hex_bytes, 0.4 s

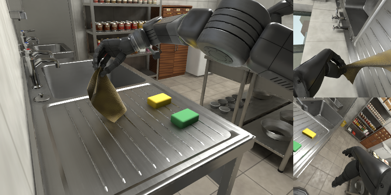R 405 114 689, 0 100 0, -53 0 85, 96, tips 15 -12 123, 21 106 124, 4 106 125, -13 107 122, -28 104 102. L -145 205 604, -52 66 -55, 78 10 -61, 1, tips 15 -38 125, 21 -54 125, 4 -55 125, -13 -49 121, -27 -51 109. Camera 1281, 1 44 90, 100 -2 0

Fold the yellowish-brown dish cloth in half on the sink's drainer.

80180480280080080000080080080080080080080080080080080080080080080077479B62294460CA4EFFF8008008008027F18088008008007FF80C7F6800800800
